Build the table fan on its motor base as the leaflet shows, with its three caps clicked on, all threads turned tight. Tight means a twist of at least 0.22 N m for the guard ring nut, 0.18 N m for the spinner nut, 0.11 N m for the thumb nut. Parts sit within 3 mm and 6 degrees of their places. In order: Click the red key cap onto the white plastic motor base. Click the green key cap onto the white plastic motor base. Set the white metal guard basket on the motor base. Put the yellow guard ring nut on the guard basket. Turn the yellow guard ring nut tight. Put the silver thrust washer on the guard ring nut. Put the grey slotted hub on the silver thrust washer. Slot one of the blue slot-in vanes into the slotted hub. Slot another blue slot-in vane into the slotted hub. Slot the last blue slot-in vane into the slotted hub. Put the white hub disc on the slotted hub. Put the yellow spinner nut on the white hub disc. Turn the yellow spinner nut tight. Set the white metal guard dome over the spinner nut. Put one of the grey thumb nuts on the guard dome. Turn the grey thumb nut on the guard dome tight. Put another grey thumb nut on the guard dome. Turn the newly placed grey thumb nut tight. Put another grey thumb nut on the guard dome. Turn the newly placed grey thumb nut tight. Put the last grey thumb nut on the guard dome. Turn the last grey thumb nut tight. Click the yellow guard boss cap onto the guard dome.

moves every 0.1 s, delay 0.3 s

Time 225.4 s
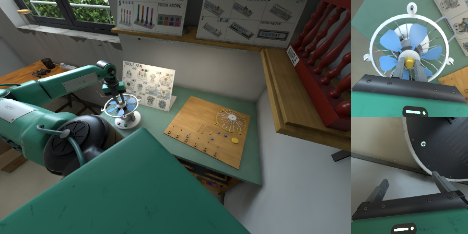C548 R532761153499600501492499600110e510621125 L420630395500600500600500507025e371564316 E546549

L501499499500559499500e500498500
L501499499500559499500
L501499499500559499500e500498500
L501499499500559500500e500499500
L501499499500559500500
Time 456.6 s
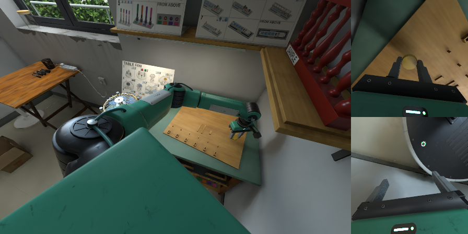C548 R531761153498600501492499600110e508621124 L588658352501600500400501491038e494589368 E546549

L441484514
L441484514
L441485514
L441485513
L441484513500500501500
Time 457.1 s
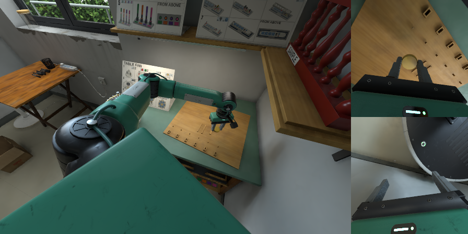C548 R531761153499600501492499600110e509621124 L558649359501600500400501491038e463583375 E546549

L441484514
L441484514
L441485513
L441484513
L442484513
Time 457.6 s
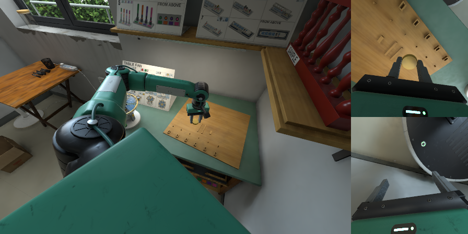C548 R531761153499600501492499600110e509621124 L527641367501600500400501491038e431573372 E546549

L442484513
L442484513
L442483513
L442483513
L443484513
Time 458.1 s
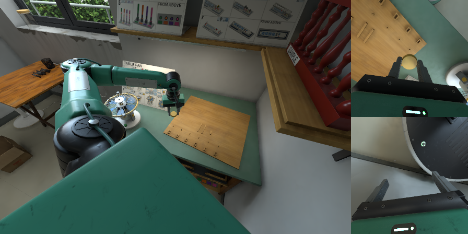C548 R531761153499600501492499600110e509621124 L495633375501600500400501491038e402560358 E546549

L443484513e468481462
L443484513e469484460
L443484513e474486462
L443484514
L443485514
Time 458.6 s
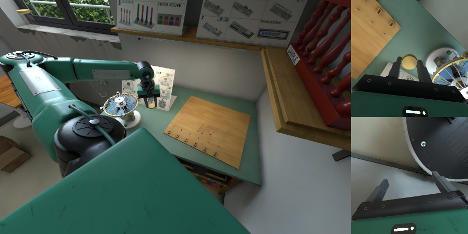C548 R531760153499600501492499600110e509620124 L464624383501600500400501491038e382548337 E546549

L444485513
L446485512
L454490511e491496479
L466498509
L481507505
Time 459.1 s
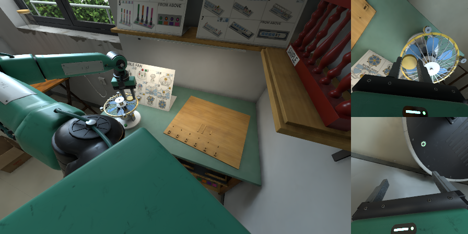C548 R531761153499600501492499600110e510621124 L432617391501600500400501491038e373541320 E546549

L493511502
L499508500
hold
hold
hold
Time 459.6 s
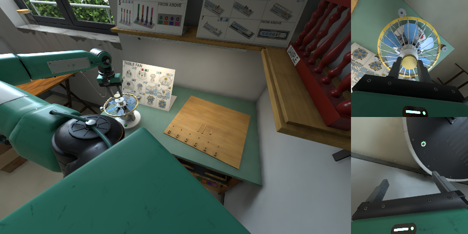C548 R532761153499600501492499600110e510621124 L419618394500600500400500490038e372541317 E546549

hold
L502499500
L503499500
L504499500
hold
hold
